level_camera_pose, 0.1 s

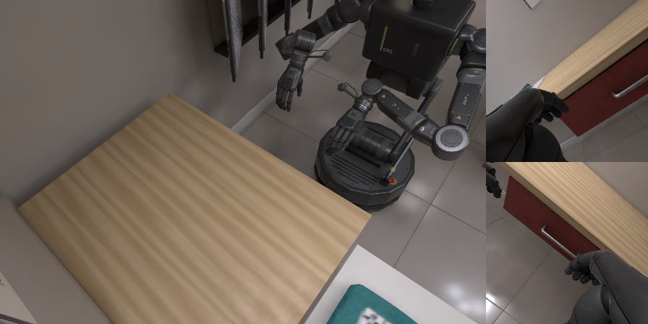R 138 915 939, 5 100 -5, -56 -1 -83, 80, tips 15 -1 124, 21 94 125, 3 94 125, -12 95 122, -27 95 107. L 275 952 750, -30 88 -36, 56 47 68, 80, tips 14 1 124, 21 -94 125, 4 -94 125, -13 -95 121, -28 -96 107. Base. Camera 1110, -5 81 58, 100 6 0
R534729485505600495444499417080t500500500i500500500m500500500r500500500l500500500 L569738438470588464556547568080t500500500i500500500m500500500r500500500l500500500 B500500500

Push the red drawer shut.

done
